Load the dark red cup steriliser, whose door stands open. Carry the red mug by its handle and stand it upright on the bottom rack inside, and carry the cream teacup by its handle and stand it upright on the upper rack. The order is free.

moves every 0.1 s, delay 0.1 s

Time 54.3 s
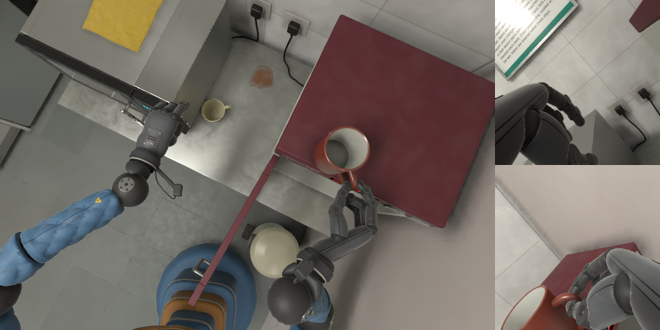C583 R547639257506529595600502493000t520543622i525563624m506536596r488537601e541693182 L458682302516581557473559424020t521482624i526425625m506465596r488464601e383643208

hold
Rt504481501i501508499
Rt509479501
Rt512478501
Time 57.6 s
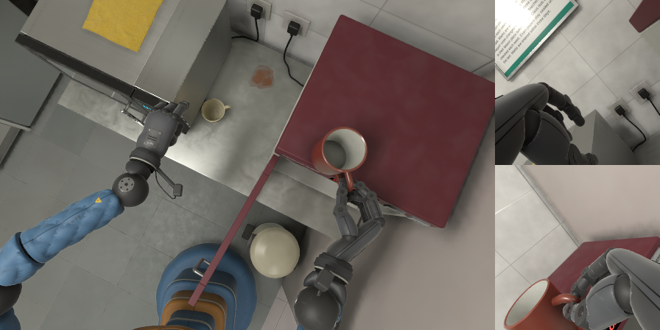C583 R547641258485529594599501516000t521538623i524551620m506535595r488537601e546696178 L458682302516581557473559424020t521482624i526425625m506465596r488464601e383643208

R499495498
R499491499t500506500i499489495
R498485499t501509499i499488494m500500502
R498482498t501513498m500501503
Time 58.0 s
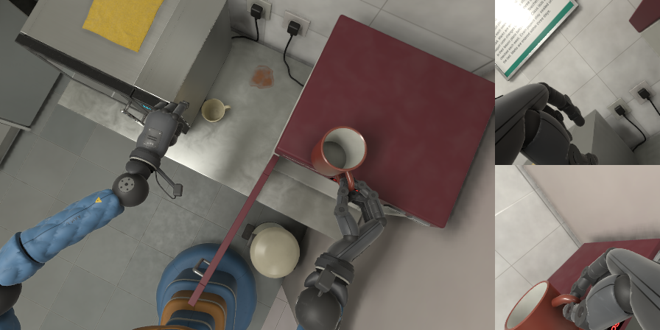C583 R547638258485530594599501516000t520536624i524551620m506535595r488537601e546694179 L458682302516581557473559424020t521482624i526425625m506465596r488464601e383643208

R499481497t503518495i499486491m500501504
R499484498t503523492
R499491498t504526489i499486492m500502504
hold
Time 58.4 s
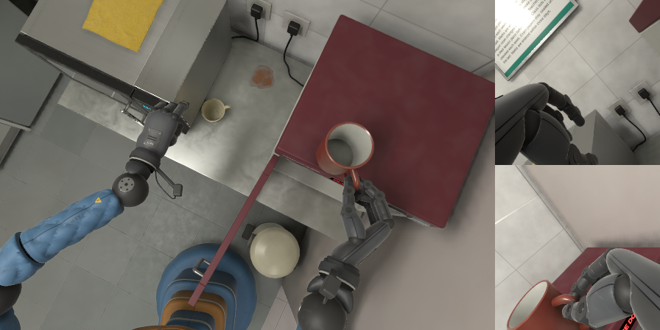C583 R547632258485530594599501516000t521539625i524552621m506535597r488537601e545689181 L458682302516581557473559424020t521482624i526425625m506465596r488464601e383643208

hold
R499497499t500504497i499486493m500499498
Rt500505496i499485492m500497496e485505507
Rt501507494m500496494e474509511
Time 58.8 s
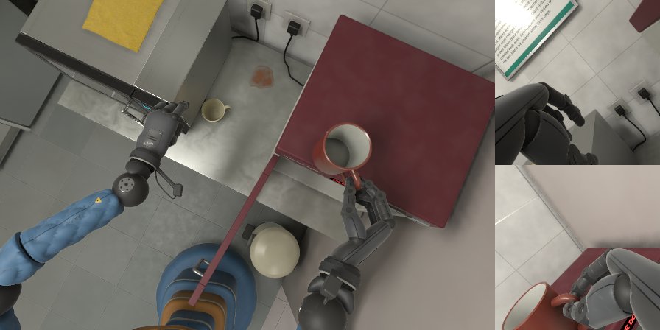C583 R547632258485530594599501516000t520536624i524550620m506535594r488537601e543690182 L458682302516581557473559424020t521482624i526425625m506465596r488464601e383643208

Rt502514492i499486491m500497498e471509511
Rt503520491i499486491m500499502e470506511
Rt503523492i499486491m500502507e474505509
hold
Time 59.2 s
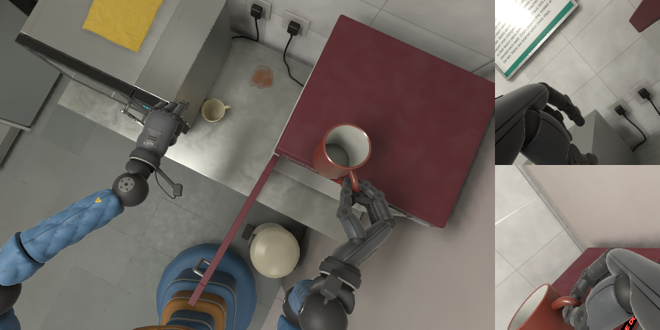C583 R547632258484530594599501516000t521535622i524547619m506532592r488537601e531693187 L458682302516581557473559424020t521482624i526425625m506465596r488464601e383643208

hold
hold
R498498497501500501500
R496498493501499501500i499495497m500502502
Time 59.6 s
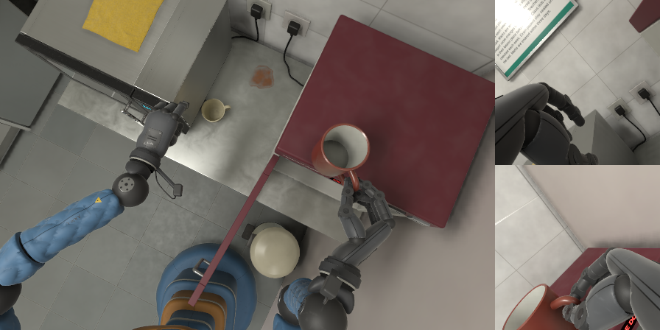C583 R547632258485529594599502516000t521536623i524548619m506533595r488537601e530693187 L458682302516581557473559424020t521482624i526425625m506465596r488464601e383643208

R494499487501498500500i499491495m500504503e506503496
R491501477500496500500i499488493m500505503e508507494
R489504468500494500500t502520492i499486492m500504504
R487511463500493499500m500502505
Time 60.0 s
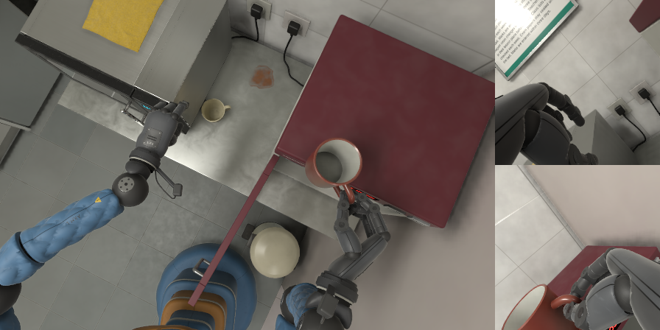C583 R543634249479529593598502521000t521539622i524550620m506537595r488537601e532696185 L458682302516581557473559424020t521482624i526425625m506465596r488464601e383643208

R487520461500492499500m500499504e504525485
R490530466500492500500e507532478
R495538474499493500500e503539472
R499544484499495500500e497543467
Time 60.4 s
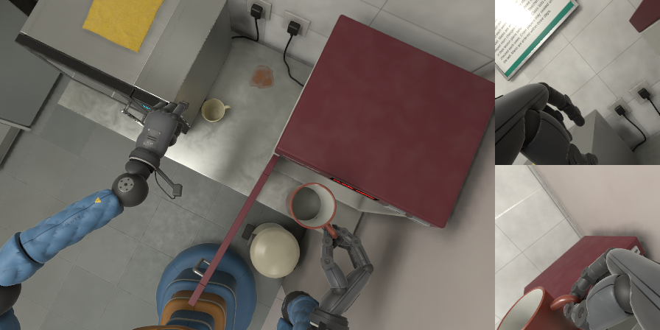C583 R539644236470530591595501531000t521539623i524550620m506536597r488537601e534705179 L458682302516581557473559424020t521482624i526425625m506465596r488464601e383643208

R502546492500497500500
R504547498500498500500
R506546502
R507546503e491531457
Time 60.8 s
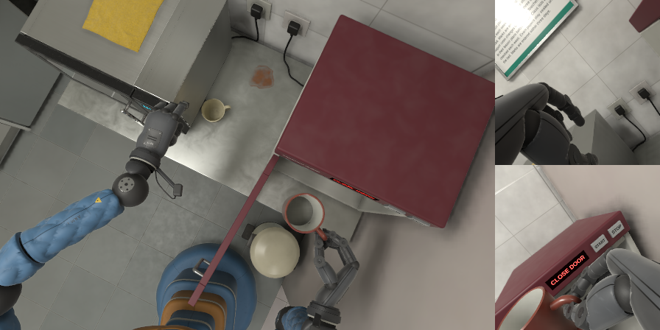C583 R541666233466531589594500535000t521539623i524550620m506536597r488537601e532724163 L458682302516581557473559424020t521482624i526425625m506465596r488464601e383643208

R506547502500500501500e502526452
R506547501500501501500e500521453
R506547501500502500500
R506546500500503500500e491514461
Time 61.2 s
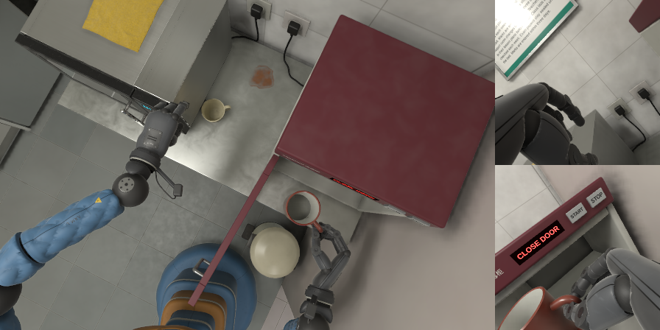C583 R545691235467532589594501534000t521539623i524550620m506536597r488537601e529739137 L458682302516581557473559424020t521482624i526425625m506465596r488464601e383643208

R505545498500504501500e496510461
R504544496500505501500e490508466
R503544495500507500500e489506469
R503544494500508500500e491504472
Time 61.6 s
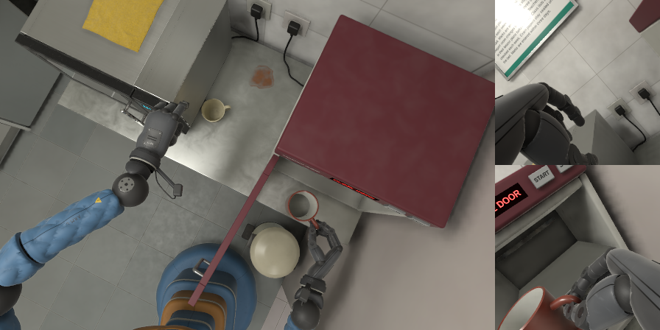C583 R547709234473532591596502528000t521539623i524550620m506536597r488537601e526742124 L458682302516581557473559424020t521482624i526425625m506465596r488464601e383643208

R503543494500509500500e494502476
R505542499500510500500e499501485
R509539505500509500500e499501497
R513533515501507501500e503499511
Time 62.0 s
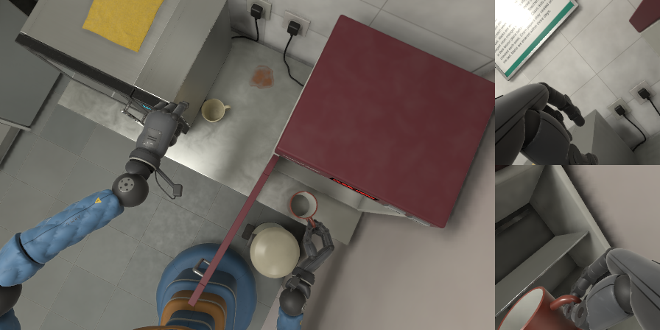C583 R551732234487533593599501513000t521539623i524550620m506536597r488537601e524743113 L458682302516581557473559424020t521482624i526425625m506465596r488464601e383643208

R515525525501506501500e504498524
R517514531e504497533
R518506533e505496536
R518502534500501500500e507493537
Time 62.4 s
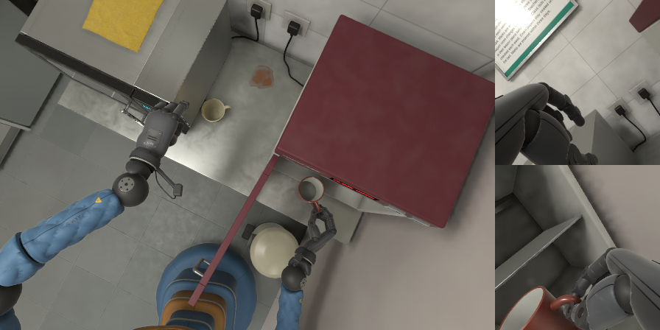C583 R558740248492533594600502508000t521539623i524550620m506536597r488537601e526742125 L458682302516581557473559424020t521482624i526425625m506465596r488464601e383643208

R518501534e508491537
R516501532
R515502530
R512502525
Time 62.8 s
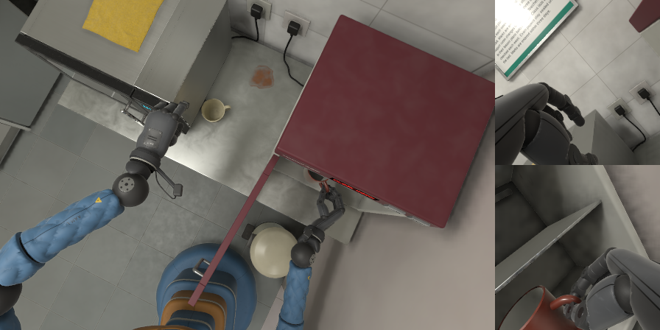C583 R565743261493533594600502507000t521539623i524550620m506536597r488537601e528739137 L458682302516581557473559424020t521482624i526425625m506465596r488464601e383643208

R510501519
R507500512
R503499506
R501499502
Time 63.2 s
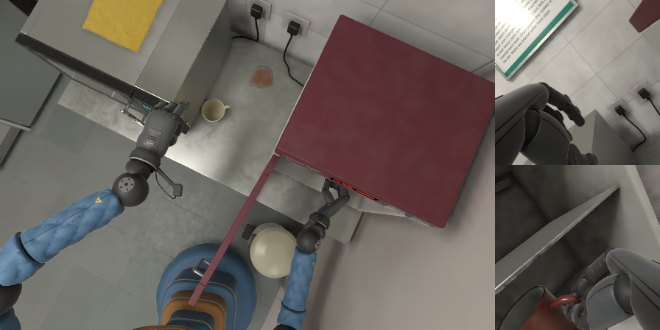C583 R569745269493533594600502507000t521539623i524550620m506536597r488537601e529735146 L458682302516581557473559424020t521482624i526425625m506465596r488464601e383643208

hold
hold
hold
hold
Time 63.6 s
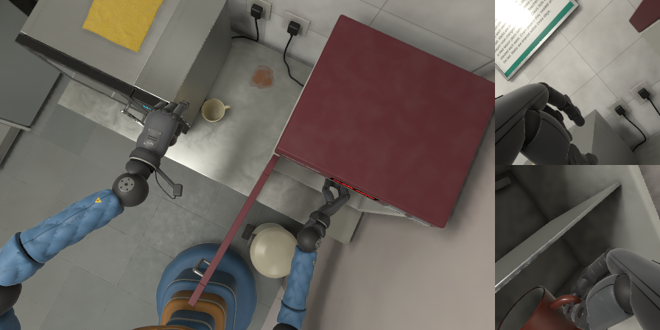C583 R569745270493533594600502507000t521539623i524550620m506536597r488537601e529735148 L458682302516581557473559424020t521482624i526425625m506465596r488464601e383643208

hold
R499496499
hold
hold
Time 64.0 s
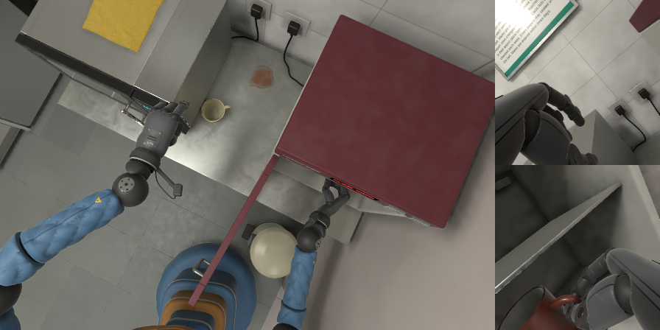C583 R569745270493533594600502507000t521539623i524550620m506536597r488537601e528735148 L458682302516581557473559424020t521482624i526425625m506465596r488464601e383643208

hold
R504500500501500500500
R509503501502500500500
R513507502502500501500
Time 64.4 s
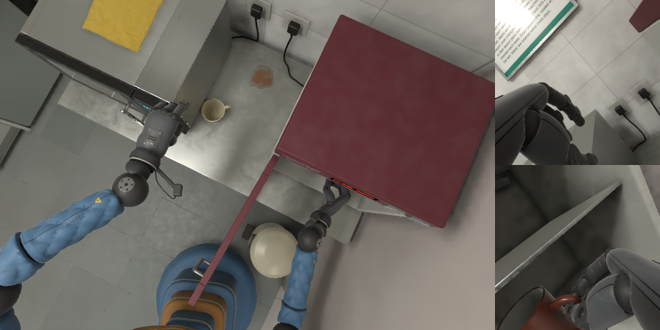C583 R571746270493532594600502507000t521539623i524550620m506536597r488537601e529734148 L458682302516581557473559424020t521482624i526425625m506465596r488464601e383643208

R513510502502500501500
R508512501
R502513499e497497506
R499509498
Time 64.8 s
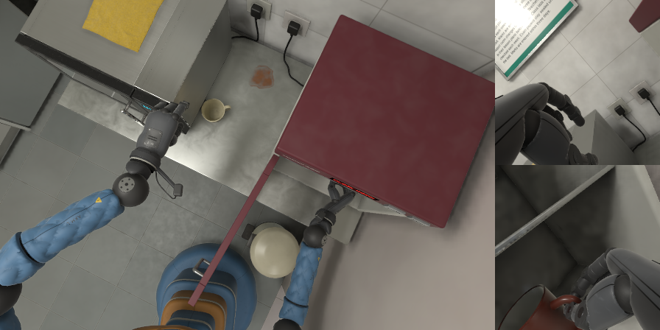C583 R575752272492531595600502507000t521539623i524550620m506536597r488537601e529733151 L458682302516581557473559424020t521482624i526425625m506465596r488464601e383643208

R499504498
hold
hold
R499498499
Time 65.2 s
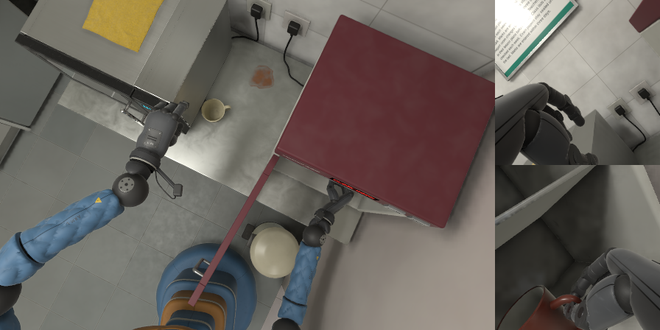C583 R575754271492531595600502507000t521539623i524550620m506536597r488537601e528733151 L458682302516581557473559424020t521482624i526425625m506465596r488464601e383643208

hold
Rt501500499i501509503m500499498
Rt504480500i501508500m500498497
Rt506481500m500497496
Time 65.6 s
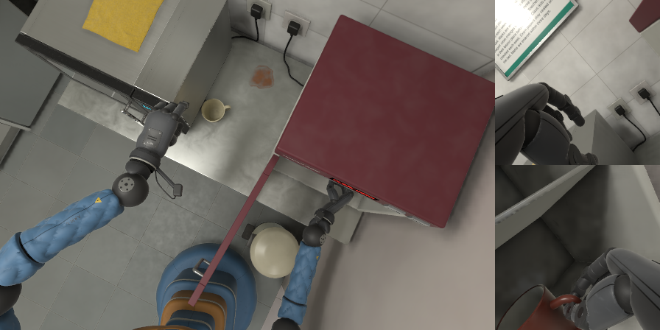C583 R575754272492531595600502507000t522535623i524555621m506536596r488537601e528733151 L458682302516581557473559424020t521482624i526425625m506465596r488464601e383643208

Rt506479499i501508500
Rt499488500i501513503m500500501
Rt495497501i501515504
Ri501512503m500502502
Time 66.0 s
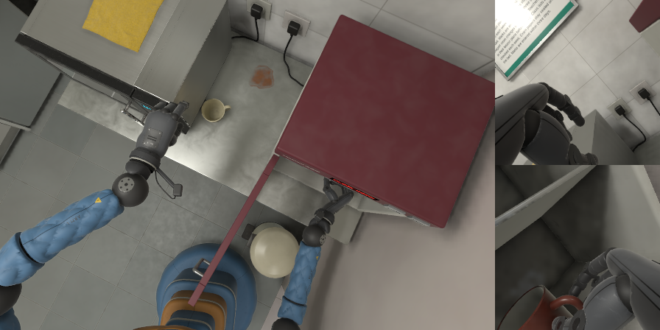C583 R575754271492531595600503507019t524515623i525568623m506534595r488537601e528733151 L458682302516581557473559424020t521482624i526425625m506465596r488464601e383643208

Rt497503501
hold
hold
hold
R500498493
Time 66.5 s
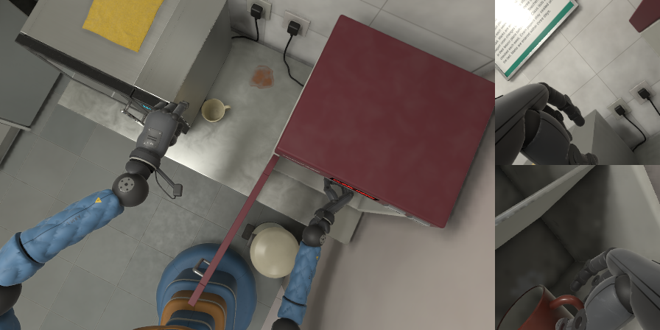C583 R575754271492531595600503507020t521518624i526574624m506535596r488537601e528733151 L458682302516581557473559424020t521482624i526425625m506465596r488464601e383643208

R501498486
R501498476
R498497467
R493497461
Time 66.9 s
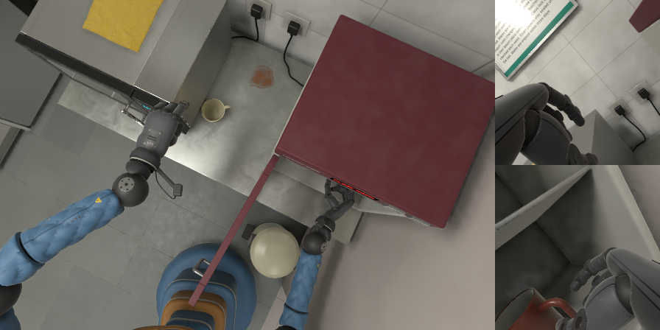C583 R575754264492531595600503507020t521518624i526574624m506535596r488537601e529735145 L458682302516581557473559424020t521482624i526425625m506465596r488464601e383643208

R489495460500501499500e499512460
R484484463500504496500
R480471469499507494500
R478459480498511492500e488504491
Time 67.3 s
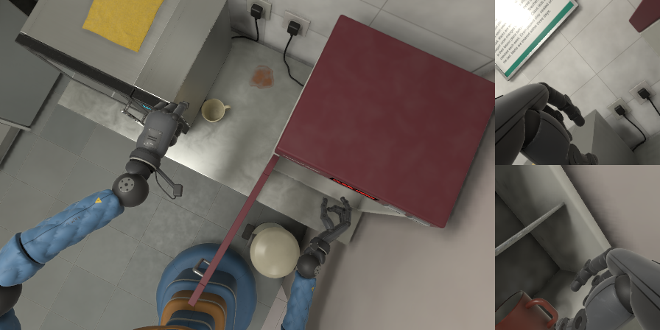C583 R569747245499532595600498501020t521518624i526574624m506535596r488537601e526742125 L458682302516581557473559424020t521482624i526425625m506465596r488464601e383643208

R479451490499513491500e500499505
R481447498499511492500e498498518
R483446503499509494500e501496526
R484446507499506497500e508492531
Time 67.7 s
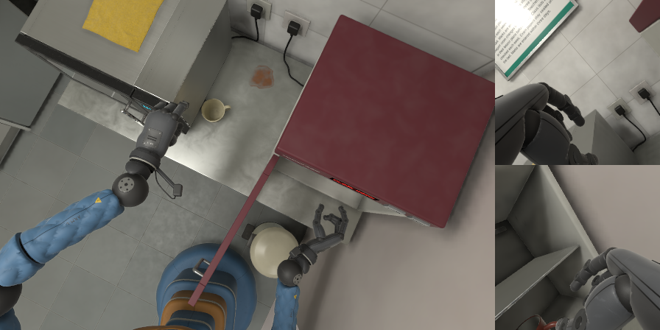C583 R562726243519534592598486485020t521518624i526574624m506535596r488537601e525741130 L458682302516581557473559424020t521482624i526425625m506465596r488464601e383643208

R486447509499502500500e506490534
R488447510500499503500e501488536
R488447511500498504500e499486539
R489448512500496505500e500482541
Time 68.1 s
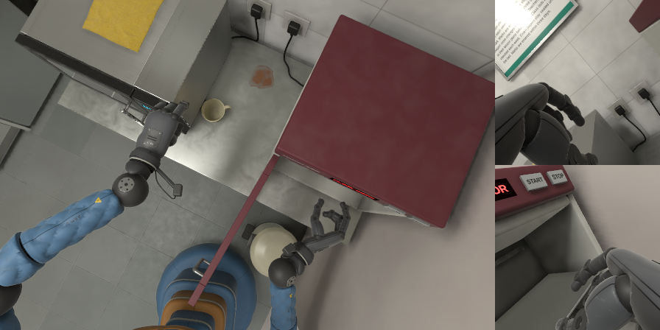C583 R556703248519535592598489484020t521518624i526574624m506535596r488537601e526736145 L458682302516581557473559424020t521482624i526425625m506465596r488464601e383643208

R490450513500494506500e506478540
R492459510500495506500e509478533
R494471507500496505500e511482523
R497484503e508489512
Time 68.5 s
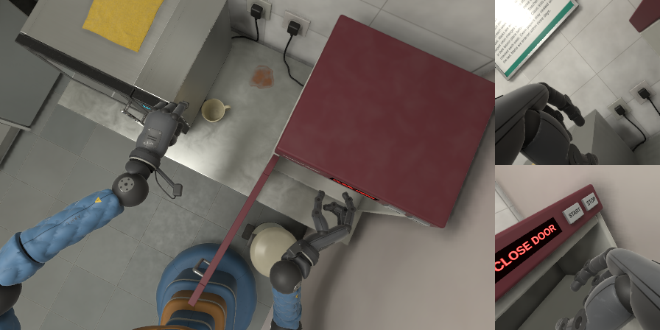C583 R552687253510537593600497491020t521518624i526574624m506535596r488537601e528730157 L458682302516581557473559424020t521482624i526425625m506465596r488464601e383643208

hold
hold
hold
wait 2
R500500499
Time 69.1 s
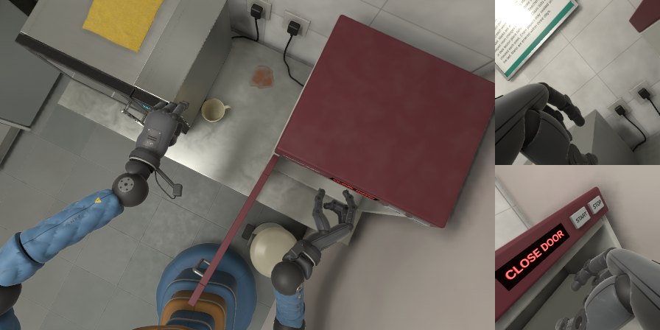C583 R552685253508537593600498492020t521518624i526574624m506535596r488537601e530727160 L458682302516581557473559424020t521482624i526425625m506465596r488464601e383643208

hold
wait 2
Lt503498500i500496500m500499501
Lt521489499i502477499m500488516r500495505
Lt543466488i504456491m500447533r498472519
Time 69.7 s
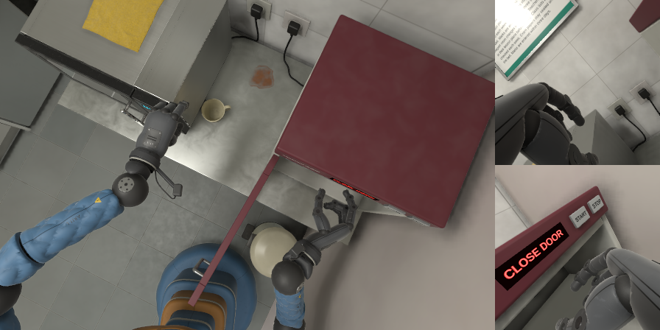C583 R552685253508537593600498492020t521518624i526574624m506535596r488537601e530727160 L458682302516581557473559424022t526480624i527419625m506463599r488463602e383643208

Lt545444471i506443477m500408521r493423516
Lt529441464i505455474m500393485r491404494
Lt509460473i503473479r492418474
Lt500484489i502486485
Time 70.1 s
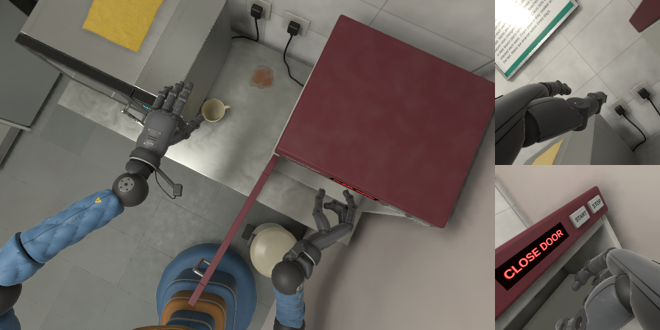C583 R552685253508537593600498492020t521518624i526574624m506535596r488537601e530727160 L458682302516581557473559424046t574425595i532364604m506363616r481380616e383643208

Lt498494495m500491489r498484484
Lt499497497
Li499507508m500506507r500503503
Li499505506m500509510r501505506
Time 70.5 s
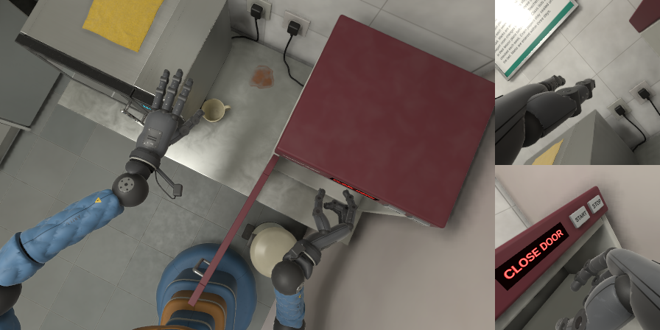C583 R552685253508537593600498492020t521518624i526574624m506535596r488537601e530727160 L458682302516581557473559424047t572414586i534355594m506345599r478353594e383643208

Li499508510r501506506
Li498513512r501505505
Li498513511
Li498514511
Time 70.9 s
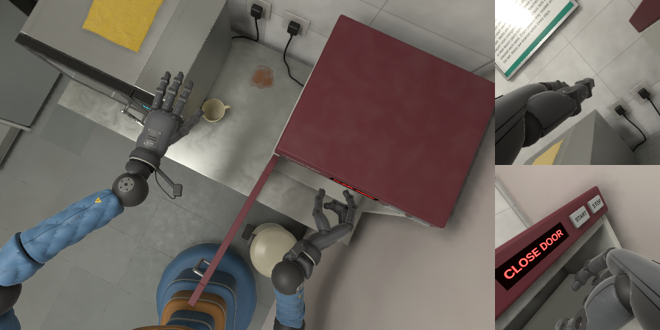C583 R552685253508537593600498492020t521518624i526574624m506535596r488537601e530727160 L458682302516581557473559424037t572414586i532367607m506353608r479360601e383643208

Li498515509
Li498515508
Li498516507
Li498516506
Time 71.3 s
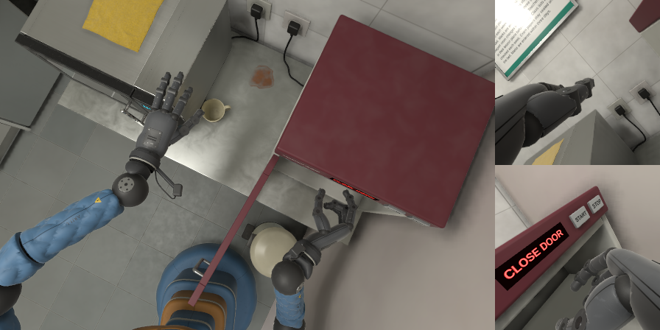C583 R552685253508537593600498492020t521518624i526574624m506535596r488537601e530727160 L458682302516581557473559424027t572414586i530387619m506353608r479361603e383643208

Li499514505
Li499513504
Li499513503
Li499513502
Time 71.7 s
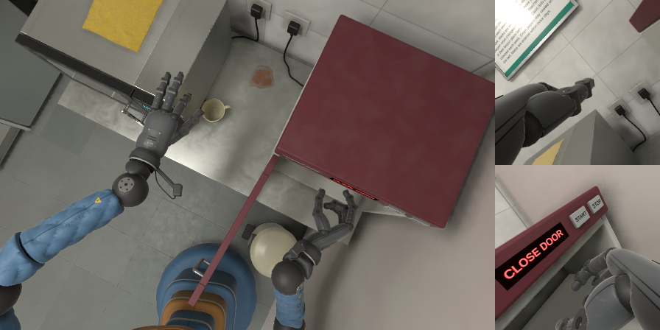C583 R552685253508537593600498492020t521518624i526574624m506535596r488537601e530727160 L458682302516581557473559424019t572414586i528404625m506353608r479361603e383643208

Li499513502
L498498499i499512501
Li499511501
Li499512500
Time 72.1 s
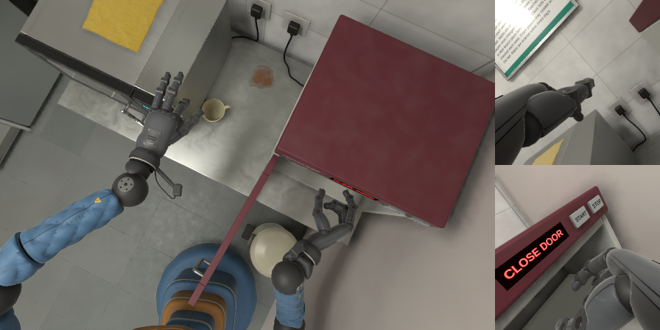C583 R552685253508537593600498492020t521518624i526574624m506535596r488537601e530727160 L458682302516581557473559424011t572414586i527419626m506353608r479361603e383643208

Li499512500
Li499512500
L499499498i499511499
R499501499e493503503 L499502498i499512498e499513503
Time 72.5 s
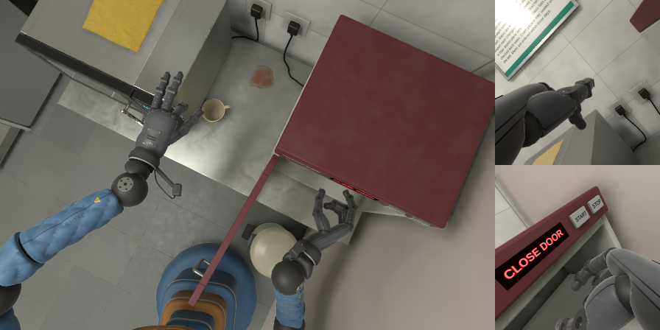C583 R552685253508537593600498492020t521518624i526574624m506535596r488537601e530727160 L458682302516581557473559424005t572414586i525432627m506353608r479361603e383643208

R499506499e483510505 L499507499e495526506
R499512500e480517506 L499513500e495534507
R499516500e480521507 L499516500e495538507
R500520499e481524507 L499520499500500500500e495541508
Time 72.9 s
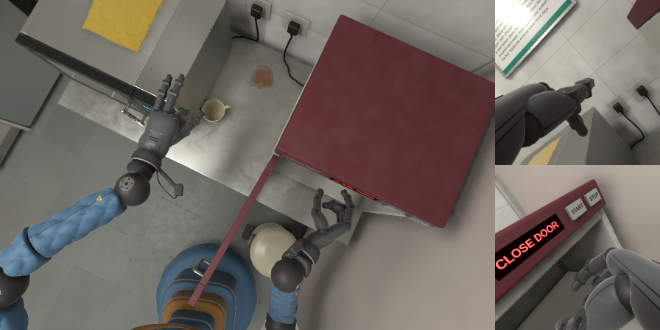C583 R552691254508537593600498492020t521518624i526574624m506535596r488537601e522735161 L458688303515581557473559424000t572414586i524442625m506353608r479361603e380656211

R499523499500500500500e481526505 L500524498e496544508
R499525499e481525504 L499526499e497544507
R500522499e485523504 L499522499e498538506
R499519499e489521505 L500519498e499533506
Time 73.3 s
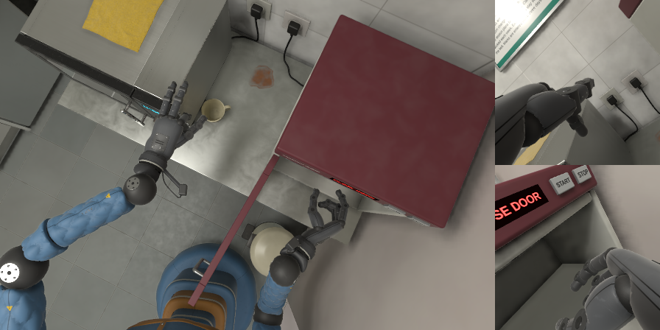C583 R552701254508537592600498492020t521518624i526574624m506535596r488537601e516743162 L458699303515581556473558423000t572414586i524442625m506353608r479361603e378671213

R500518499e490520506 L500519498e500532506
R500517499e491520507 L499518499500500500500e500531506
R499518499e491521507 L499518499e500531506
R499520499e490522506 L500519499e500533506
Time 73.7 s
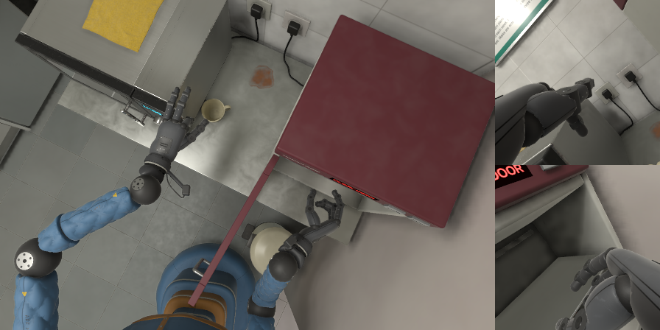C583 R552711254508537592600498492020t521518624i526574624m506535596r488537601e510756165 L458709303515581556473558423000t572414586i524442625m506353608r479361603e376688216

R500520499e490522506 L500520499e500534506
R500519499500500500500e490521506 L500521499e500533506
R500518499e492520507 L499519499e500531506
R499518499e492520507 L499518498e501531506
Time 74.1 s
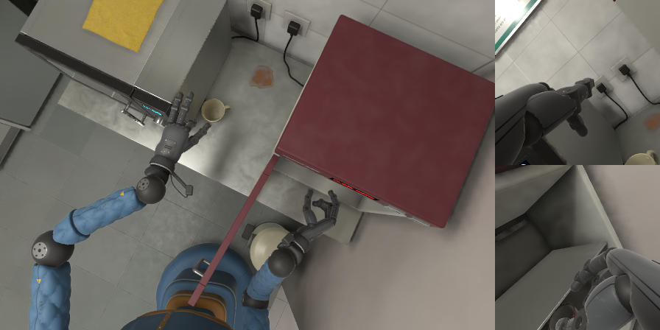C583 R552720254508537592600498492020t521518624i526574624m506535596r488537601e506766167 L458718303515581556473558424000t572414586i524442625m506353608r479361603e375703219

R499519499e491521506 L499519499e501532506
R500519499e490520507 L500518499e502532506
R500517498e491520508 L500517499e502532506
R499519498e490520507 L500519498e502534506
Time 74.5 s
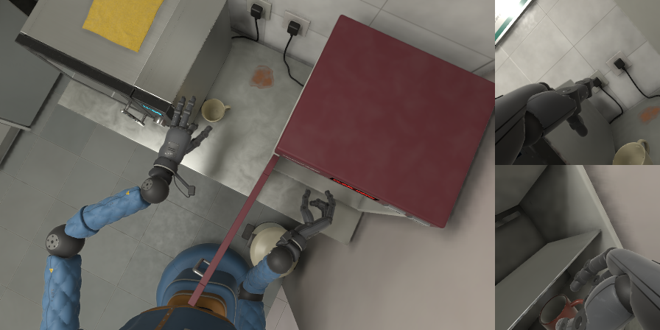C583 R552729254508537592600498492020t521518624i526574624m506535596r488537601e502775169 L458727303515581556473558423000t572414586i524442625m506353608r479361603e374717221

R500519499e489520507 L499519498e502535506
R500517499e489519508 L500517498e503534506
R500517498e488518508 L500517498e504535505
R500516498e487517509 L500515498e505536505
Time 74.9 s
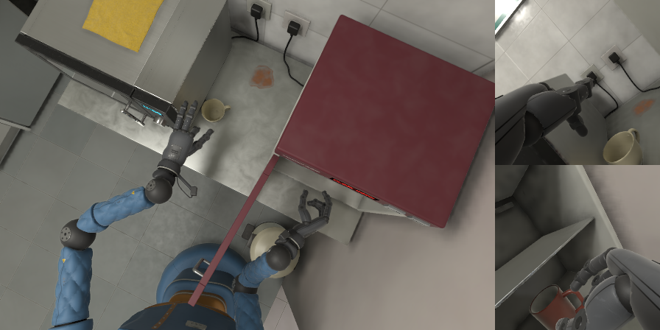C583 R552738254508537592600498492020t521518624i526574624m506535596r488537601e496784172 L458736303515581556473558423000t572414586i524442625m506353608r479361603e375732224

R499512498e488515513 L499511498e506533506
R499506498e488510512 L500506498e507527504
Re488502507 L500501498501500500500e508519500
Le506509498
